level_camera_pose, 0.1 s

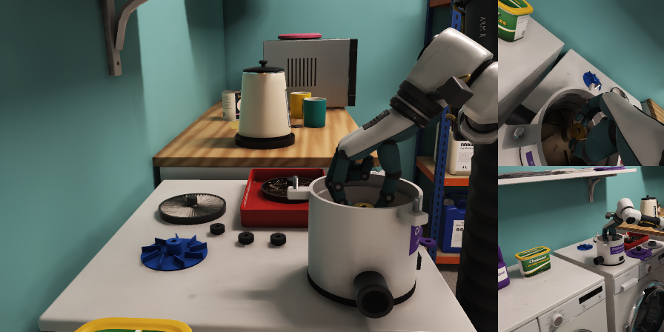R 158 234 583, 0 100 -1, -99 0 16, 29, tips 15 25 124, 24 70 125, 6 68 125, -9 40 65, -22 39 59. Base. Camera 354, -1 28 96, 100 3 0
R539559396500600499401500516029t500500500i500500500m500500500r500500500l500500500 B500500500

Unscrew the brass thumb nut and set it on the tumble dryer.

R540559395500600500412500547023t500503500i500498500m500495500
